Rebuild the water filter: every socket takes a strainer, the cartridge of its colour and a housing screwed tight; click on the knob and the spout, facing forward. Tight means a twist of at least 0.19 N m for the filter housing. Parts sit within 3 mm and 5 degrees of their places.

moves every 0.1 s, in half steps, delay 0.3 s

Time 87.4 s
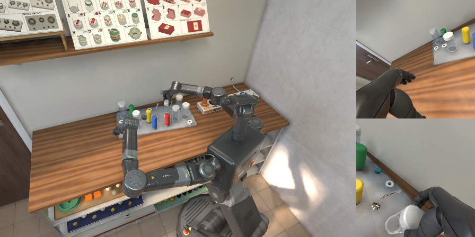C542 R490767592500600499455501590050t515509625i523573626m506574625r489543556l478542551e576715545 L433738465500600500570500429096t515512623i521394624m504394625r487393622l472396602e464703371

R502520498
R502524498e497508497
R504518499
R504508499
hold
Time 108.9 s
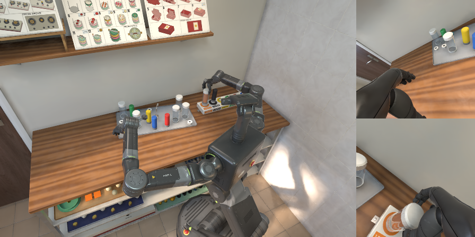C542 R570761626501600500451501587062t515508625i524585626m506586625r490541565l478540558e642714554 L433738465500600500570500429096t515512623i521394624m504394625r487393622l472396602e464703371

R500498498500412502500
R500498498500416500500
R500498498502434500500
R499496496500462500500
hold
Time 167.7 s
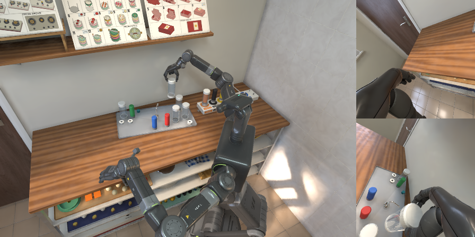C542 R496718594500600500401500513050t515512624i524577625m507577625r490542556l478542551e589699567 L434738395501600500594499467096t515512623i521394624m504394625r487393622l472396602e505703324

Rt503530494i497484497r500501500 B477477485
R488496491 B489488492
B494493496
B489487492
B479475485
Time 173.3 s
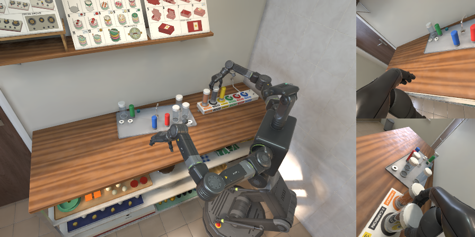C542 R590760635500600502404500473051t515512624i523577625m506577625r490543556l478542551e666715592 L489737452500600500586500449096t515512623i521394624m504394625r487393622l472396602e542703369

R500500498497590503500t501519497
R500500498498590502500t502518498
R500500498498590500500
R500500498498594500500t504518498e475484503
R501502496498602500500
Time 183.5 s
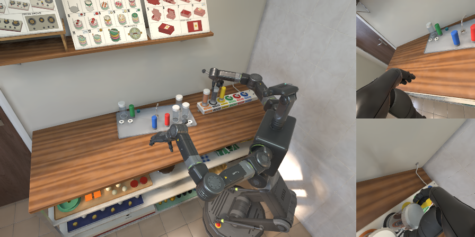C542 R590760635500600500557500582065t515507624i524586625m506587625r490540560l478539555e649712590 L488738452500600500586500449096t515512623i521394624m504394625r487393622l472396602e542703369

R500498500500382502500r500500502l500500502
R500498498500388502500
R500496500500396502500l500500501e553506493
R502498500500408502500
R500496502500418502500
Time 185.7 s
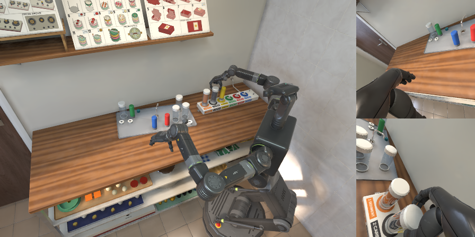C542 R589760635500600500411500546054t515508624i524577625m506577626r490541566l478539560e681716590 L489737452500600500586500449096t515512623i521394624m504394625r487393622l472396602e542703369

R502498498500558500500r500500497l501500497
R502498498500582500500r500500497
R502498498500594500500e470488506
R501498496500604498500r500501497l500500498
R501498496500612498500
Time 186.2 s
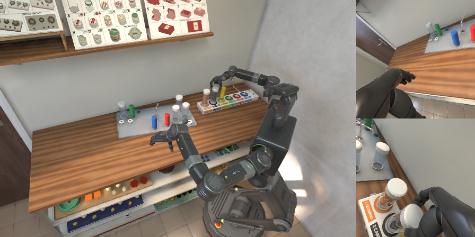C542 R590761635500600500421500562051t515511624i524576625m506577625r490540562l479539556e681715590 L489737452500600500586500449096t515512623i521394624m504394625r487393622l472396602e542703369

R501500496498618500500e406484505
R501498496498620500500r500501498l500501499
R501498496498622498500
R501500494498620498500
R499498494498606498500r499501499l500501499e392502480
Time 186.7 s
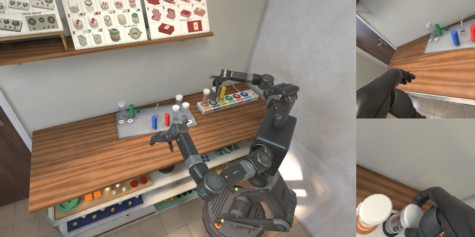C542 R590761635499600500498500600051t514511624i524577625m506577625r490541558l479539553e668713592 L489737452500600500586500449096t515512623i521394624m504394625r487393622l472396602e542702369

R499498494498590500500
R499498494498558500500
hold
hold
hold
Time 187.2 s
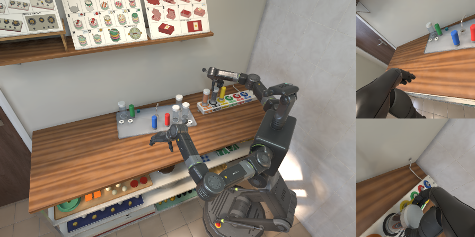C542 R590761635500600501579500561051t514511624i524576626m506577625r490542556l478541551e643712588 L489738452500600500586499449096t515512623i521394624m504394625r487393622l472396602e542703369

R497498495498496500500t502511499i500494499m500494498l500501500
R497498495498494500500t500502500i500499500m500498500l500501500
R497498495500492502500t499499500i500501500m500501500l500499500
R499498496500492502500t499498500i500501500m500501500l500499500
R499498496498490502500t499498500i500501500m500501500
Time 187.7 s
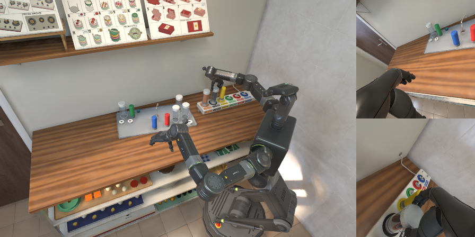C542 R591761635500600500586499551051t515511624i524577626m506577625r490543556l478541551e639713587 L489737452500600500586500449096t515512623i521394624m504394625r487393622l472396602e542703369

R498498498498486500500t500497500i500501500m500502500
R498498498500466500500t500496500i499506500m500506500r500499502l501500501
R500498498500438500500t500499500i499507500m500506500r500500504l502498503e560492516
R502498500500408502500i500505500r500499503l501499505
R504498501500390502500t501501500i500501500m500501500r500498506
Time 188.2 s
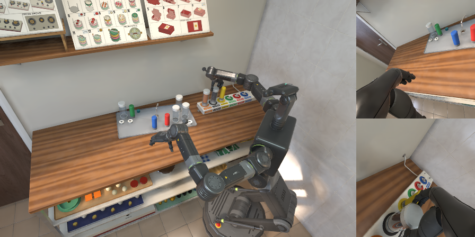C542 R590761635500600500583500556057t514509624i524580626m506581626r490543556l478541551e641713588 L489737452500600500586500449096t515512623i521394624m504394625r487393622l472396602e542703369

R504498499500380502500i500499500m500499500r500499505l500500502e612500511
R502498498500376500500r500499505l500500502
R500498498500376500500t500501500r500500502
R500500498500378500500r500500502l501500502
R500496500500388502500
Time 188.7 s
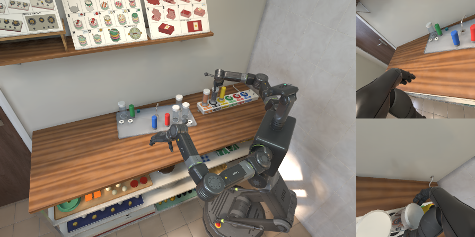C542 R590761635500600500529500596064t515507624i523587626m506587626r490540562l478540556e662712591 L489737452500600500586500449096t515512623i521394624m504394625r487393622l472396602e542703369

R500496500500398502500l501500502
R500496500500408502500
R500498500500416502500e502502500
R500496502499434504500
R500496500499464504500
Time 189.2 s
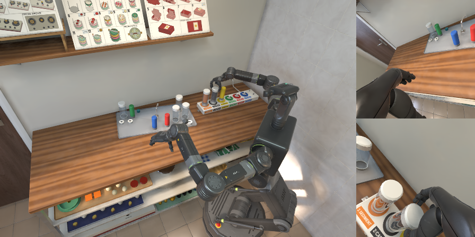C542 R590761635501600500434501576063t515508624i523586626m506586626r490540566l479539559e681715590 L489737452500600500586500449096t515512623i521394624m504394625r487393622l472396602e542703369

hold
R500498498500498500500
hold
hold
Rt500502500i500499500m500497500
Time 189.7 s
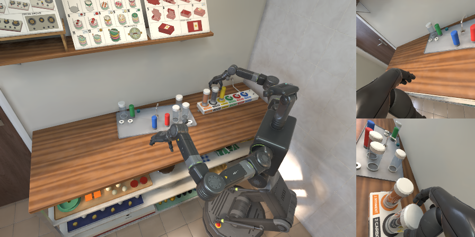C542 R589761635500600500405500531063t515508624i523586626m506586626r490540566l479539560e680716590 L489737452500600500586500449096t515512623i521394624m504394625r487393622l472396602e542703369

Rt500505500i500496500m500495500
Rt500501500m500495500
Ri500496500m500495500
Ri500496500m500494500
Ri500496500m500494500
Ri500495500m500499500
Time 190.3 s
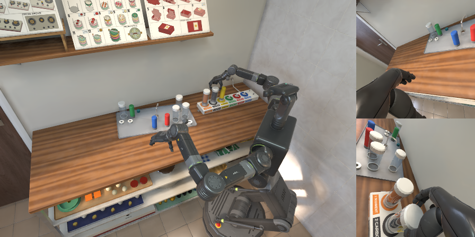C542 R589761635500600500405500531058t515509624i523583626m506581626r490540566l479539560e680716591 L489737452500600500586500449096t515512623i521394624m504394625r487393622l472396602e542703369

Ri500495500m500500499
Rt500501500i500494500
Rt500504500i500498499m500497499
Rt500510500i500496499m500494499r500500498l500500498
Rt501516499i500493499m500492499r500500497
R502496498500502500500t501518498i499492498m500492498l501500497
R502498498500522500500i499491499m500491498r500500497
R502498498500548500500r500500497l501501498
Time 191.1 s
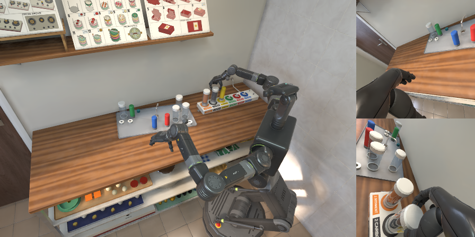C542 R589761635500600500405500531053t515509624i524576625m506577625r490540566l479539559e680716591 L489737452500600500586500449096t515512623i521394624m504394625r487393622l472396602e542703369

R502498498500572500500i499491499r500500497l500500498
R504498499500584498500r500500497l500500498
R503498497500594498500
R503498497500604498500m500490498r500501497l500501498e459484507
R503498497500610500500
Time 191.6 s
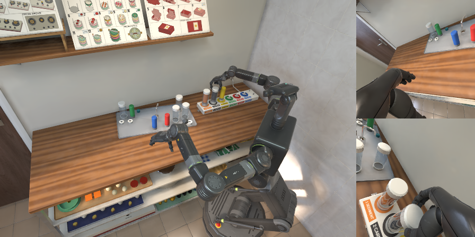C542 R589761635500600500417500555051t515511624i524576626m506577625r490540561l479540555e681715590 L489737452500600500586500449096t515512623i521394624m504394625r487393622l472396602e542703369

R503498497500612500500
R503498495498612498500r500501498l500501498
R501498494498612498500e392486498
R501498494498612498500
R501498494498612498500r500501499
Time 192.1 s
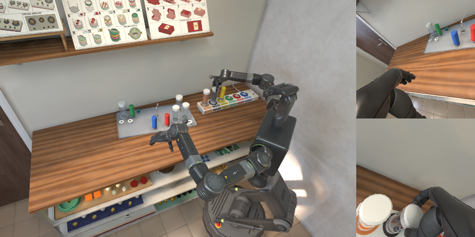C542 R590761635499600500498500600051t515511624i524576626m507577626r490541558l478541553e671713591 L489737452500600500586500449096t515512623i521394624m504394625r487393622l472396602e542703369

R500498492498602500500
R500498492498584500500
R500498492498556500500t503516498i499490498r499501500
R499498494498528500500
hold
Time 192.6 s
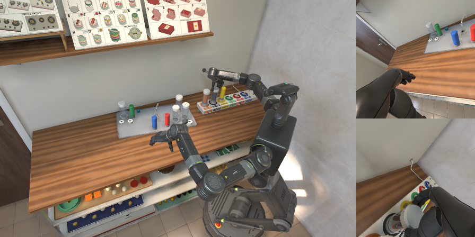C542 R590761635500600501578500562051t515511624i524576626m507577626r490542556l478541551e646712589 L489738452500600500586500449096t515512623i521394624m504394625r487393622l472396602e542703369

hold
hold
R497496495498496502500t501512499i499493499m499492498
R497496495498494502500t500504500i500497500m500497500
R497496495498492502500t500499500i500501500m500501500
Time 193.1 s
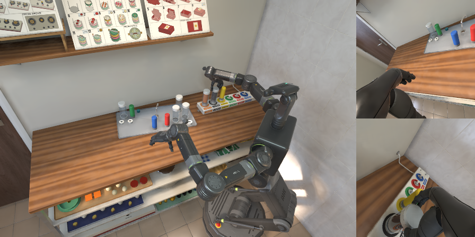C542 R591761635500600501588499547051t516511624i524576625m507577626r489543556l478541551e638713586 L489737452500600500586500449096t515512623i521394624m504394625r487393622l472396602e542703368

R497498495500492502500t500499500i500501500
R497498495500490502500t500498500i500501500m500501500
R499498496498486500500t500497500i500501500m500501500e512492503
R498498498498468500500t500495500i500506500m500506500r500499501l500499501
R500498500500444500500t499498500i499507499m500507499r500500503
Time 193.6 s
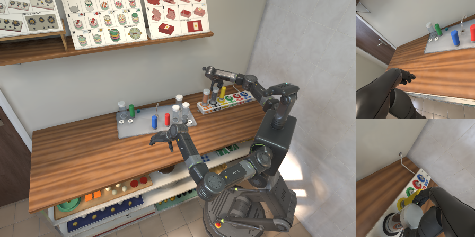C542 R590761635500600501586500551055t516510624i524579626m507579626r489543556l478541551e639713587 L489737452500600500586500449096t515512623i521394624m504394625r487393622l472396602e542703369

R502496500500414502500t499501500r500499504l501498505
R504498499500394502500i500501500m500501500r501497505l501499504e604494519
R504498499500384500500m500499500r501497504l501498504
R502498498500384500500r500498503l501499503
R500498498500382500500r500500502
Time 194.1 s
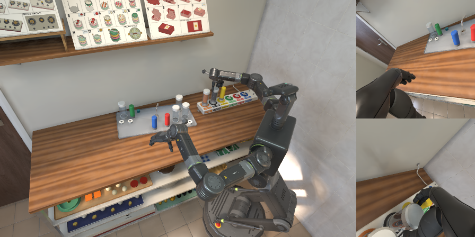C542 R590761635500600500555500584065t516507624i524587625m506587625r490542560l478540554e649712590 L488738452500600500586500449096t515512623i521394624m504394625r487393622l472396602e542703369

R498498498500384502500r500500502
R500498498500390502500l500500501e573508494
R502498500500396502500r500500502
R500496500500400502500r500501501l500501501
R500496502500406502500r500501501
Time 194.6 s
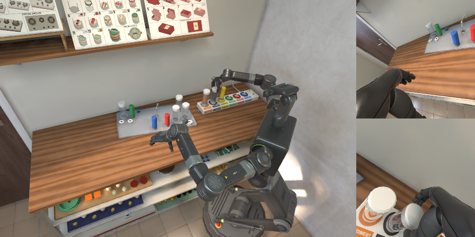C542 R590761635501600500460500592063t515508624i524586626m506586625r490539564l479538558e674714591 L489737452500600500586500449096t515512623i521394624m504394625r487393622l472396602e542703369

R500498500500410502500
R500498500500418502500l500500501
R500498500500430502500
R500498500500458502500
R500498498
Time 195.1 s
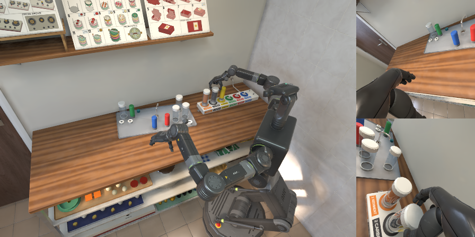C542 R590761635501600500408501540063t515508624i524586626m506586625r490540566l479539559e681715590 L489737452500600500586500449096t515512623i521394624m504394625r487393622l472396602e542703369

hold
hold
hold
hold
Rt500504500i500497500m500497500
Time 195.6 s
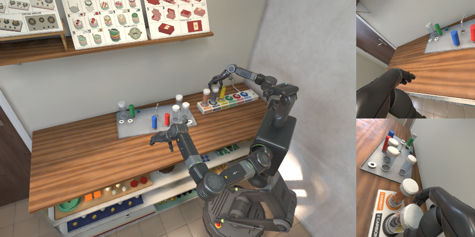C542 R589761635500600499400500509063t515508624i524586626m506586625r490540566l479539560e677717591 L489737452500600500586500449096t515512623i521394624m504394625r487393622l472396602e542703369

Rt500506500i500495500m500495500
Rm500495500
R500496498t499500500i500495500m500495500
Ri500495500m500495500
Ri500495500m500495500
Ri500494500m500501500
Rt500506500i499498500m500499500l500500499
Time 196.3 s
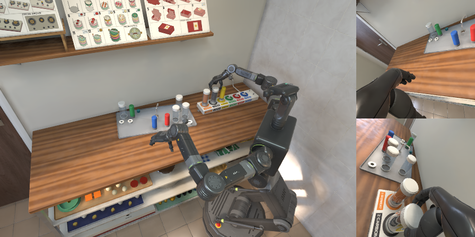C542 R590761635500600499400500509055t515510624i524580626m506580625r490540566l479539560e677717591 L489737452500600500586500449096t515512623i521394624m504394625r487393622l472396602e542703369

Rt501513499i499497499m500496498r500500498l500500498
Rt501519498i499494499m500492498r500500497l501500497
R500498498502504500500
R500496498500528498500t501518498i499491498m500491498r500500497l501501497
R500496498500554498500r500500497e526488496
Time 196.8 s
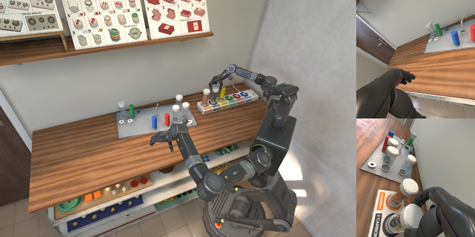C542 R590761635500600500400500509052t515511624i524577625m506578625r490540565l478539558e677717591 L489737452500600500586500449096t515512623i521394624m504394625r487393622l472396602e542703369

R502498498500574500500i499491499l500500498
R502498498500584500500r500500497l500500498
R502498498500590500500
R502498498500596500500t502517498r500501497l500501498
R502498498500602500500e464488506
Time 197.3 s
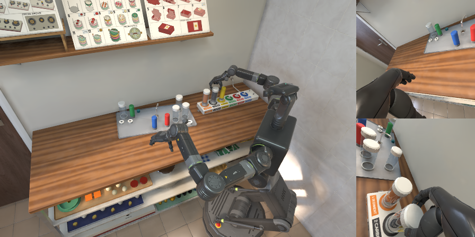C542 R590761635500600500411500545051t515511624i524577625m507578625r491540561l479540555e681715590 L489737452500600500586500449096t515512623i521394624m504394625r487393622l472396602e542703369

R503498497500608500500
R501498496500612498500r499501499l500501499
R501498496498614498500e405484505
R501498496498612498500
R503498495500598498500t505517498r500501499
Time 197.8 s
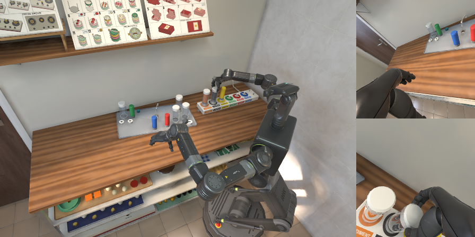C542 R590761635499600500475500597051t515512624i524577626m507578625r491541557l479541552e676713591 L489737452500600500586500449096t515512623i521394624m504394625r487393622l472396602e542703369

R503498495500574498500t508517498m499490498
R503496495498542500500t511516499r500501499l500500499
hold
Rt515516499
hold
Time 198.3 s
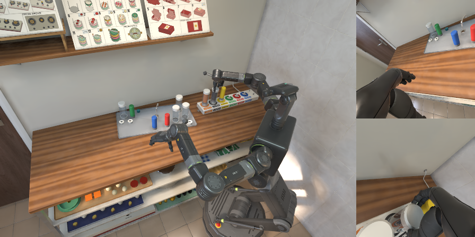C542 R590762635500600501550499587050t508513624i525577626m507578625r490542556l478541551e655711591 L489737452500600500586500449096t515512623i521394624m504394625r487393622l472396602e542703369

hold
R499498496498512500500t515517498i497490498
R499498496498522500500
R499498496498532500500
R501498494498534500500e467494492
R502496492498526500500
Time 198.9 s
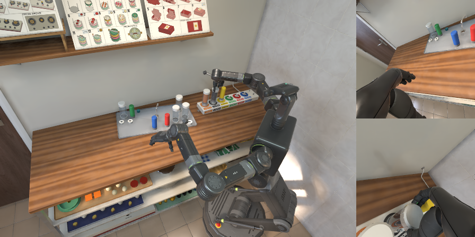C542 R590762635500600501553500585050t509512624i525577626m507578625r490543556l478541551e653711590 L489737452500600500586500449096t515512623i521394624m504394625r487393622l472396602e542703369

Rt502515499m499489498
Rt499514499i498492499m499488498
hold
hold
R504498491498500500500t499509499i498495499m499492498
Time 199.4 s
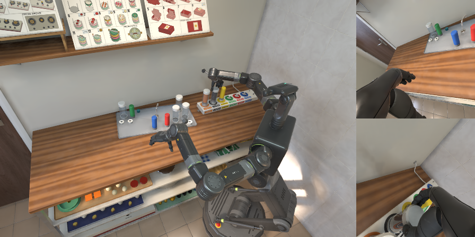C542 R589762636500600501568499573048t521514624i524575625m507579625r490543556l478541551e647711589 L488738452500600500586499449096t515512623i521394624m504394625r487393622l472396602e542703368

R505498489498496500500t500502500i500499500m500498500
R507498489498494500500t500499500i500501500m500501500
R506498491496494499500t500499500i500501500m500501500
R504498493496494499500t499498500i499501500m500501500
R501498494498490500500t499498500i499501500m500502500
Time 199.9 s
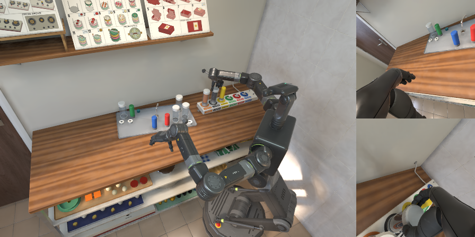C542 R590761636499600501567499574050t522514625i525577626m507580626r490543556l478541551e648711589 L489737452500600500586500449096t515512623i521394624m504394625r487393622l472396602e543703368

R501494496498468498500t497494500i499507500m500506500r500499502l500499501
R503486497498450498500t496491499i499512499m500508499r500497503l501498505
R504468499500460500500t495494499m499506499r500498506l500499504
R505450503500478502500t496498500i500504500r500499504l500499503
R507432524500484502500i500499500l501499504
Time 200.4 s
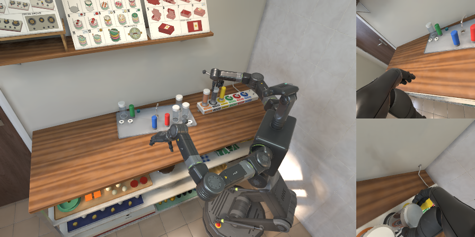C542 R590761635500600500554500584062t520508625i524584626m507586626r490542557l478541551e651711590 L489738452500600500586500449096t515512623i521394624m504394625r487393622l472396602e542703369

R514428546498478500500r500500502l501499504
R523456569500468500500r500500502e527486500
R529492580500462500500r500500502e528496502
R526520565502470500500r500500502l500500501e526512504
R515526540502482500500r500500502e516514502
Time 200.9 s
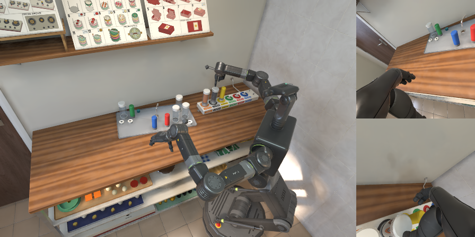C542 R592747641500600500533500594070t515504625i524589625m506590625r490540563l479539558e657707590 L488738452500600500586500449096t515512623i521394624m504394625r487393622l472396602e542703369

R507520516502492500500r500500502
hold
hold
hold
R502498498
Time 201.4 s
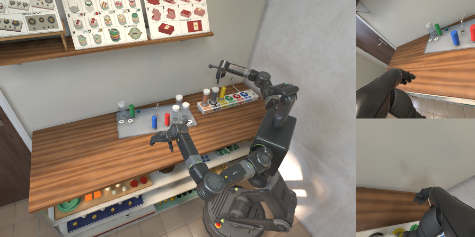C542 R596751653500600500516500599070t515504625i524589625m506590625r490540565l478539559e662708591 L489738452500600500586500449096t515512623i521394624m504394625r487393622l472396602e542703369

hold
hold
B503504501
B509512503
B517521505
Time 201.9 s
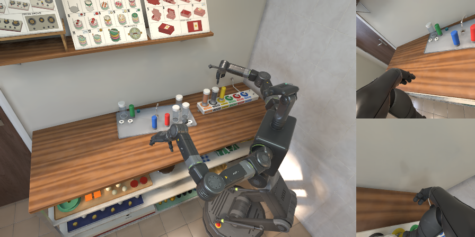C542 R596751653500600500515500599070t515504625i524589625m506590625r490540566l478539559e662708591 L489737452500600500586500449096t515512623i521394624m504394625r487393622l472396602e542703369

B523529507
B529537509
B534544511
B537548512
B539551513
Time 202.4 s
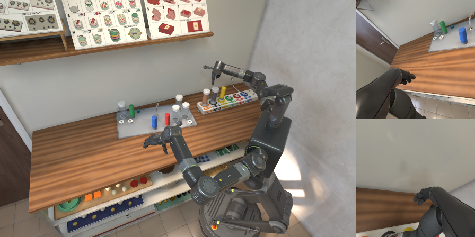C542 R581751647500600500514500599070t515504625i524589625m506590625r490540566l478539559e651708588 L478737445500600500587500450096t515512623i521394624m504394625r487393622l472396602e534703363

B541554514
B542555514
B541554513
B540551513
B536546512
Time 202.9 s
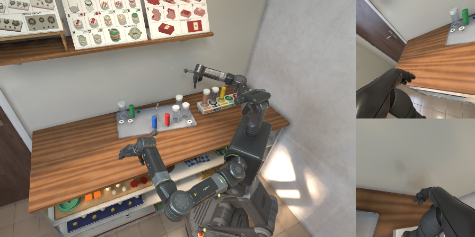C542 R541751632500600500509500600070t515504625i524589625m506590625r490540566l478539559e616708576 L447737425500600500589500454096t515512623i521394624m504394625r487393622l472396602e509703347

B532542511
B527535508
B521527507
B515519505
B508510503
